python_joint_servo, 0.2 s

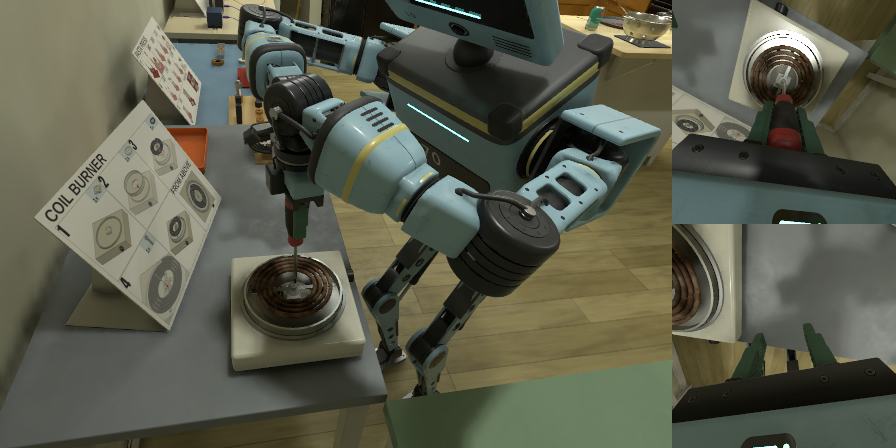R joints 129 40 -98 124 98 -84 81, 402 -143 159, 0 1 -100, 2 -100 -1, 50. L joints 122 18 -78 90 95 -104 -118, 502 50 238, 0 0 -100, 19 98 0, 29. Torso joints 405. Base. Camera 762 506 681, -46 -61 -64, -84 54 8
right.servo_j([2.255, 0.701, -1.714, 2.156, 1.706, -1.470, 1.414])
right.gripper.move(0.050)
left.servo_j([2.124, 0.312, -1.358, 1.572, 1.655, -1.811, -2.058])
left.gripper.move(0.029)
torso.move(0.405)
base.move(0.000, 0.000, 0.000)

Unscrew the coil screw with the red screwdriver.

right.servo_j([2.254, 0.701, -1.714, 2.156, 1.706, -1.470, 1.414])
left.servo_j([2.123, 0.308, -1.358, 1.564, 1.652, -1.811, -2.485])
left.gripper.move(0.000)
